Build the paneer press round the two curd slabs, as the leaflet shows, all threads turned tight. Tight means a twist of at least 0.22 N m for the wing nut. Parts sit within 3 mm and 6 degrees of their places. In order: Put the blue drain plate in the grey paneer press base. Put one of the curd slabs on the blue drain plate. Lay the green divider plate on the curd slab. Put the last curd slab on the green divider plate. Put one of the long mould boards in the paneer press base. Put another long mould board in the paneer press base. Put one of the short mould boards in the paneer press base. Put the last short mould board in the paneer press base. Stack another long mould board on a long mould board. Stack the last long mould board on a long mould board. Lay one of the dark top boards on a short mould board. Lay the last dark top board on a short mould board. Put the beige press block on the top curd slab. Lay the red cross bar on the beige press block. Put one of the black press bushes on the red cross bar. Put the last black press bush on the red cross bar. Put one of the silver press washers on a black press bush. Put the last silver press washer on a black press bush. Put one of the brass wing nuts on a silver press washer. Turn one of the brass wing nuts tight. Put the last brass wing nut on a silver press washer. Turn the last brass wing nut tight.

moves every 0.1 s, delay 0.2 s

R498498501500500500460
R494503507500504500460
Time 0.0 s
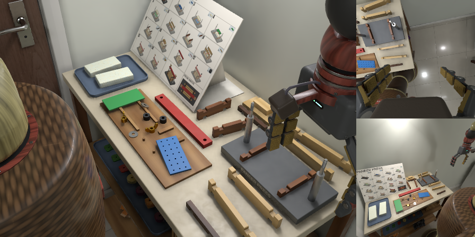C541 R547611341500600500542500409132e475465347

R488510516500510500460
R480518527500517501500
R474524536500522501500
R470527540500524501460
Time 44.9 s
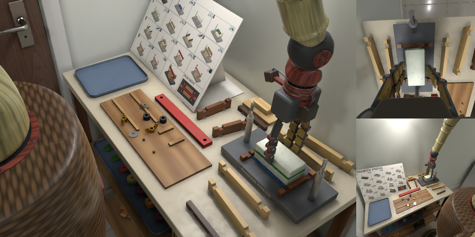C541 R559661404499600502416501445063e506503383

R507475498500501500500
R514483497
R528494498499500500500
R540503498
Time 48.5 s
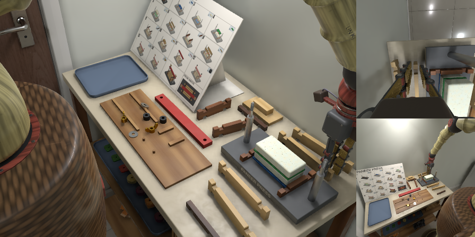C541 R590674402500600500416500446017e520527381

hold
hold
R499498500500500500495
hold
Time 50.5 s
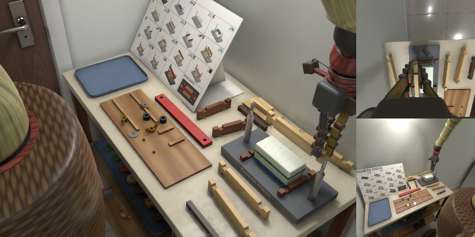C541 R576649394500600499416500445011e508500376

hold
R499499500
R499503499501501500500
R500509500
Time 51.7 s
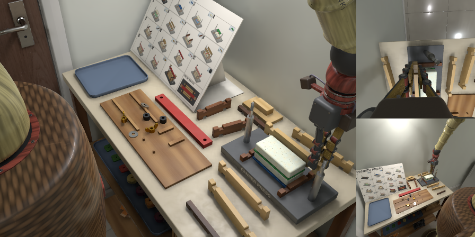C541 R577661395500600500416500446011e512509377

R497508498
R498508499
R499507500
R500507500
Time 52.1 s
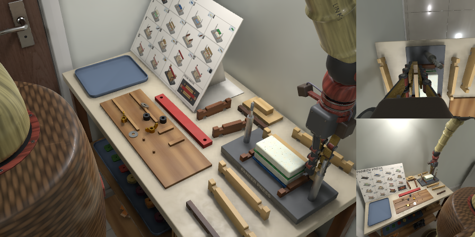C541 R576665394500600500416500446011e514512377

R500506500
R499505500
hold
hold
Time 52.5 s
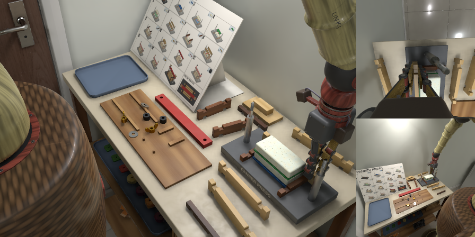C541 R576668394500600500416500446011e515514377

R499499499500500500510
hold
hold
hold
hold
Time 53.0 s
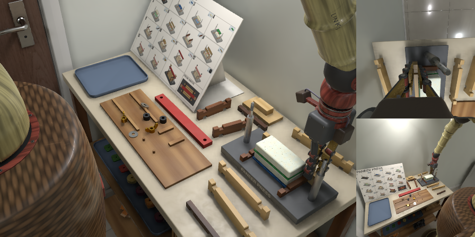C541 R576668394500600500416500446012e515514377

R499497500
hold
hold
hold
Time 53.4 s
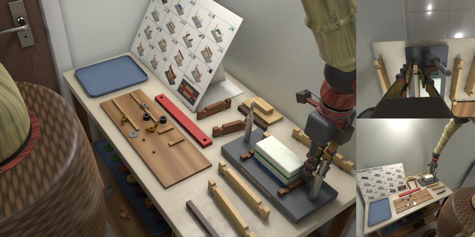C541 R576668394500600500416500446021e515514377

R499485499
R499471499
R499463499500498499500
R495467498500495500500
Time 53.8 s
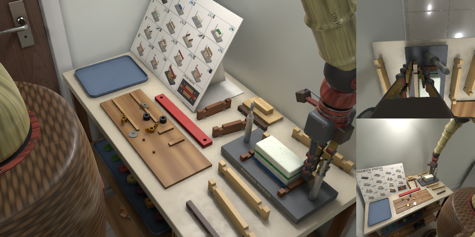C541 R577663394500600500416500446021e513510377

R492479496500487501500
R489490493500479501500
R484499489500471500500
R482499487500465500500
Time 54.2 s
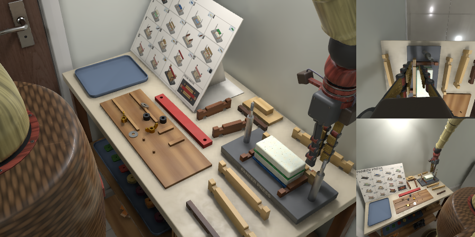C541 R573654393500600500427500432021e509502375

R478500485500462500500
R479500486500462500500
R479500487500462500500
R480501487500462501500
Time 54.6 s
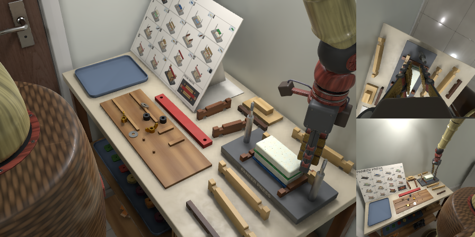C541 R566654387501600501470501405021e506498372

R482500488500462500500
R482501488500462500500
R484500489500461500500
R485500490499461500500
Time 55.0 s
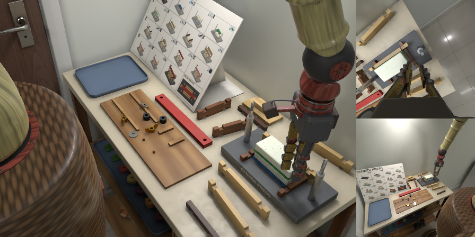C541 R558655383500600501524501403021e504496370

R486500492499462500500
R487500492500462500500
R489500493500462500500
R490501493500462500500
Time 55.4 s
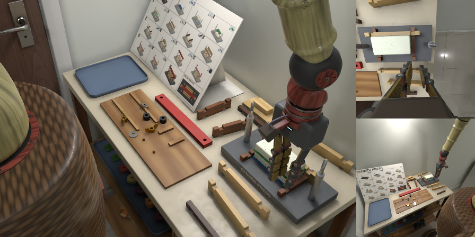C541 R553656379500600501571500430021e502494368

R491501494500462500500
R492500495500462500500
R493500496500461500500
R493500496500462500500
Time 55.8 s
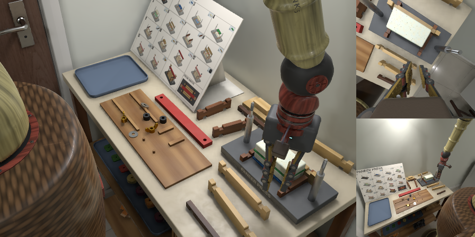C541 R550657377500600501596500471021e502494367

R493500496500463500500
R494500496500464500500
R495502497500470500500
R496505498500477500500
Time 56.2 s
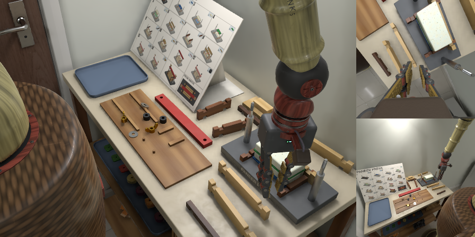C541 R547657375499600501597501524021e501494366

R496510499500486500500
R497513499500493499500
R498510499
R500502500500499500500
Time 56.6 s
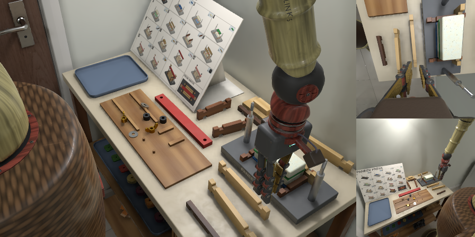C541 R546662375499600500586500552021e503497366

R499498500
hold
hold
hold
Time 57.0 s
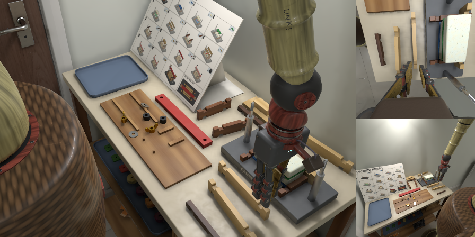C541 R546663375499600500585501552021e503497366

R499508500500500499500
R499517500
R498519500
R500513501500501499500
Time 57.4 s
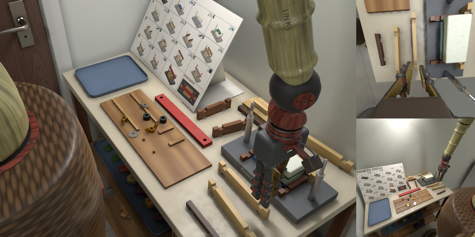C541 R545666375500600500585500552021e505500367

R498511500
R498510500
R499508499
R499505500
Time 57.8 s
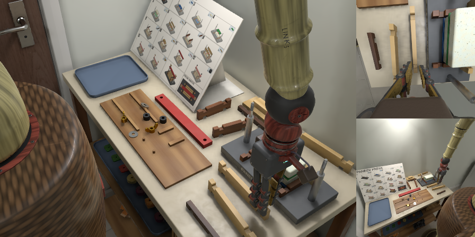C541 R546672375500600500586500552021e507505367

hold
R499499500
R499498499500500500486
hold
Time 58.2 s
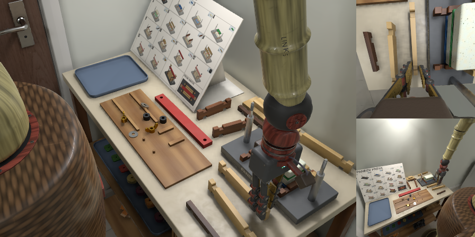C541 R546674375500600500586500552021e508506367

hold
R499499500
hold
hold
hold
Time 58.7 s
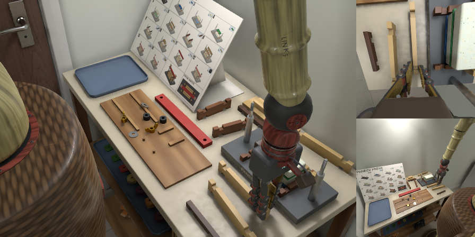C541 R546674375500600500586500552012e508506367

hold
hold
R499498500500500500495
hold
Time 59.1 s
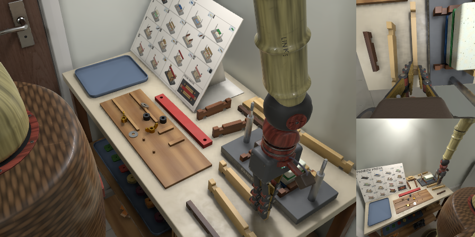C541 R546674375500600500586500552011e508506367

hold
hold
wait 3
R500485500
R504471503
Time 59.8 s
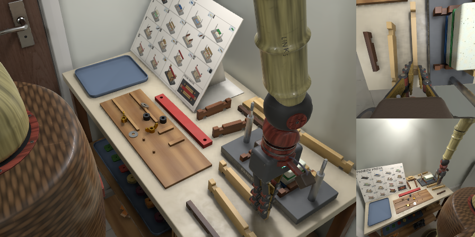C541 R546674375500600500586500552011e508506368

R514461509500499500500
R523460515
R529461519500498500500
R529464519
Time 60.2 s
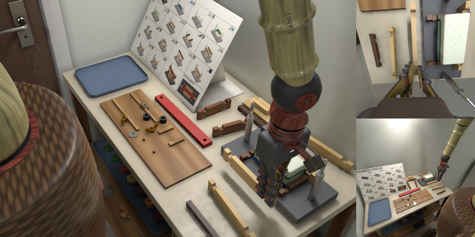C541 R552659379500600500585500552011e504498368

R521473514500499500500
R514480509500499500500
R505490504
R502495501
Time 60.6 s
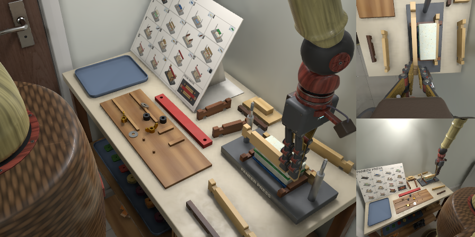C541 R561649385500600499584500554011e502493370

hold
hold
R498504499
R498509499
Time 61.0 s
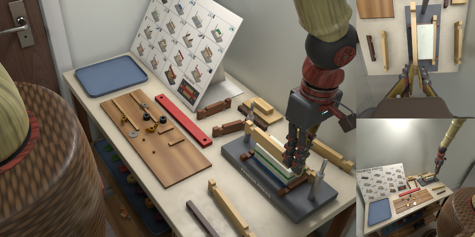C541 R561649385500600500584500554011e502493371

R498513499
R499513499
R499515499
R498515499
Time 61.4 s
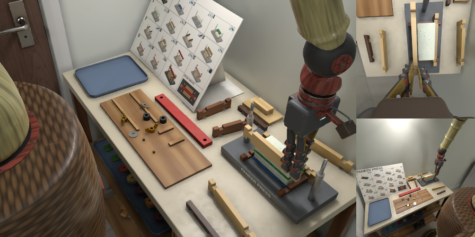C541 R561655384500600500584500554011e504496371

R499513500
R499512500
R500510500
R500509500
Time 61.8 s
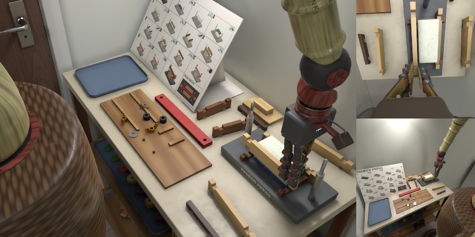C541 R561660384500600500584500554011e507501372

R500508500
R499508500
R499507500
R499507500500500499500
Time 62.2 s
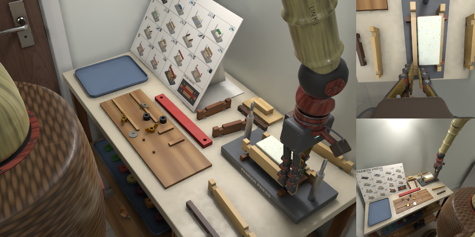C541 R561665384500600500584500554011e508505372

R499506500
R499505500
hold
hold
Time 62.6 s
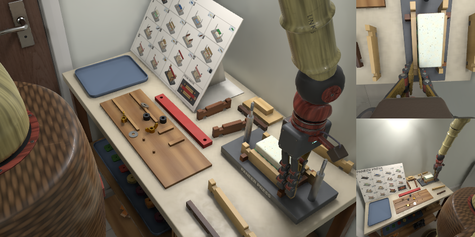C541 R561668385501600500584500554011e510507372

hold
hold
R499499499500500500510
hold
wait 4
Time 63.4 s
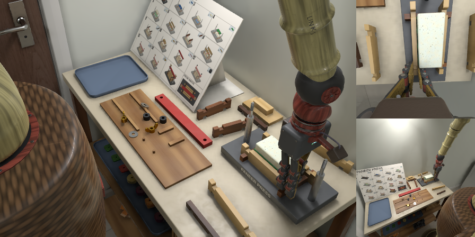C541 R561668385501600499584500555017e510507372

hold
hold
R499484500
R499471500
R498463502500502500500
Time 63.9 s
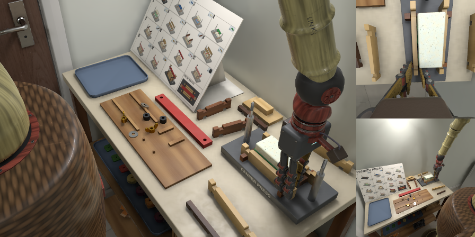C541 R561668384500600499584500555021e509506372

R493467504500505500500
R485478512500513500500
R476491519500522501500
R467500526500531501500
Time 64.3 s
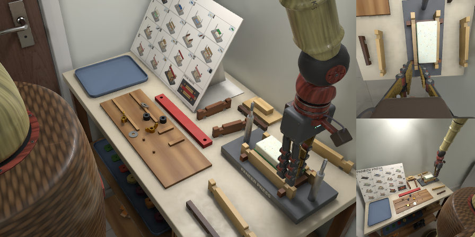C541 R560655386501600500587499550021e503496373

R463501531500535500500
R462502533501537500500
R464501535501538500500
R468501537501539501500
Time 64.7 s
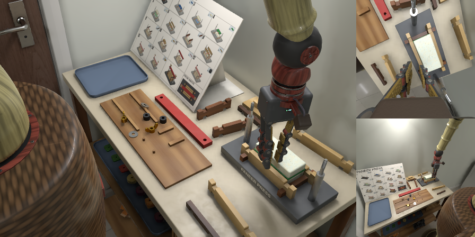C541 R547655397501600499600500509021e497493381

R472501539501539501500
R476503541501539501500
R480502544501538500500
R483502545501538500500
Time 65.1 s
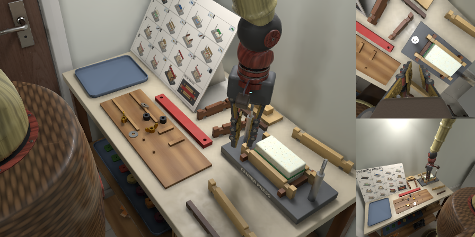C541 R534656414500600499589500455021e491493392

R485501545501536500500
R488503538501532501500
R491506530501525501500
R495510518501516500500
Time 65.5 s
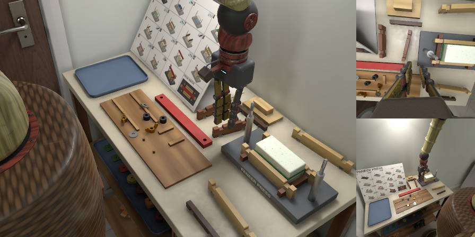C541 R527658434500600499550499414021e487496403

R497513508501508500500
R499509501
R499503499
hold
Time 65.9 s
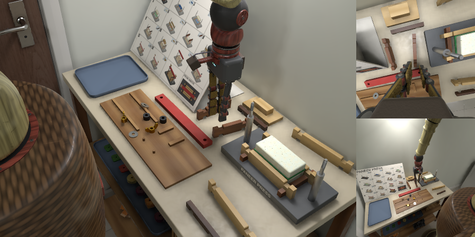C541 R526662440500600499536499407021e487500408

hold
hold
hold
hold
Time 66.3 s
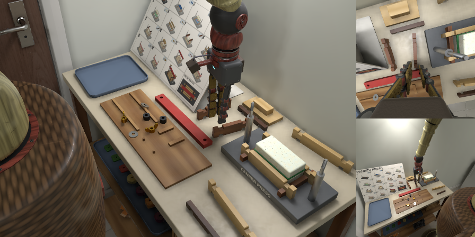C541 R526663440500600500537500407021e487500408

R501498498
hold
hold
hold
R499508499
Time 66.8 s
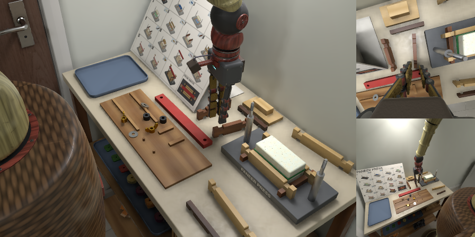C541 R526663440500600500537500407021e487500407

R499517499
R499519499
R500513499
R499511499
